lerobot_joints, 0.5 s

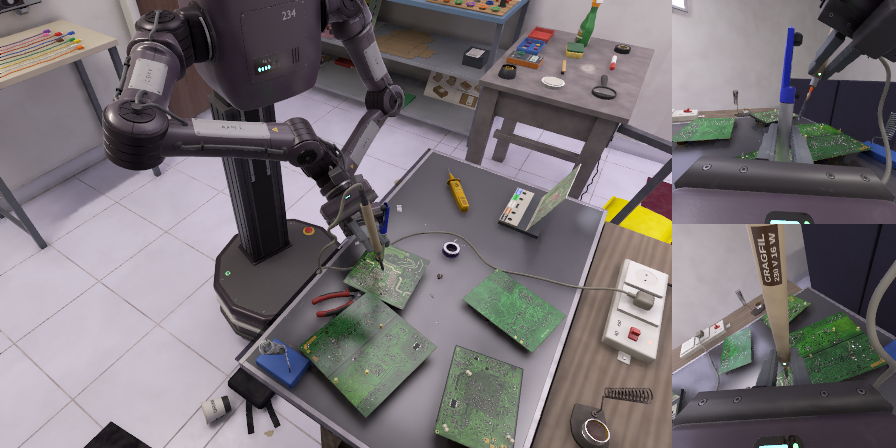R joints 85 35 -107 113 -39 -64 -23, 567 -64 212, 84 6 -54, -11 -96 -26, 17. L joints 18 23 -85 84 65 -4 -147, 509 11 117, 96 -25 7, -26 -97 0, 18. Torso joints 682. Base. Camera 994 -490 847, -57 44 -70, 61 79 0
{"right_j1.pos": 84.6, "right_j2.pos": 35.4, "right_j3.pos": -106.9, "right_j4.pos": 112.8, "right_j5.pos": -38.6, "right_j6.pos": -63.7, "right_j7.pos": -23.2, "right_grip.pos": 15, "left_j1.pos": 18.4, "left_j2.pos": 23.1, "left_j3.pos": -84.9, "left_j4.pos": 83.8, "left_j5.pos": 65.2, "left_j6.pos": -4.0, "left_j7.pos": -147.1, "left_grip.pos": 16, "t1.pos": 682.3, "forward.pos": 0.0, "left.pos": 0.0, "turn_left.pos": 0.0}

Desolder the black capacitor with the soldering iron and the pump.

{"right_j1.pos": 84.8, "right_j2.pos": 32.5, "right_j3.pos": -111.6, "right_j4.pos": 110.1, "right_j5.pos": -33.3, "right_j6.pos": -64.4, "right_j7.pos": -24.1, "right_grip.pos": 0, "left_j1.pos": 17.7, "left_j2.pos": 23.1, "left_j3.pos": -85.6, "left_j4.pos": 86.5, "left_j5.pos": 66.5, "left_j6.pos": -4.5, "left_j7.pos": -149.7, "left_grip.pos": 0, "t1.pos": 682.3, "forward.pos": -0.1, "left.pos": 0.0, "turn_left.pos": 0.0}
